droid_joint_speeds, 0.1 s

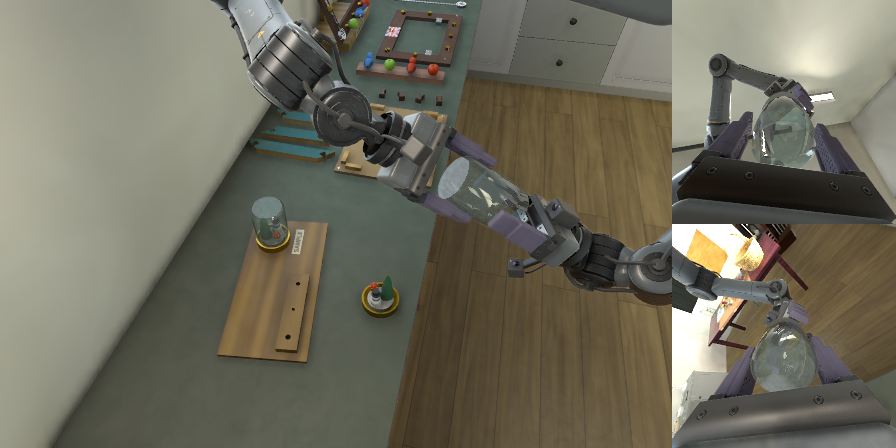R joints 40 38 -64 117 -70 12 -110, 233 10 1192, -51 67 -54, 82 17 -55, 72. L joints -35 9 -10 94 -64 55 -45, 212 37 1169, 50 -67 54, 71 68 18, 83. Torso joints 703. Base. Camera 683 220 1657, -45 -48 -75, -70 72 -4

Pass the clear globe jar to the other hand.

[0.00, 0.00, 0.00, 0.00, 0.00, 0.00, 0.00, 0.29, 0.01, 0.01, 0.00, -0.02, 0.00, 0.02, -0.01, 0.08, 0.000, 0.000, 0.000, 0.00]
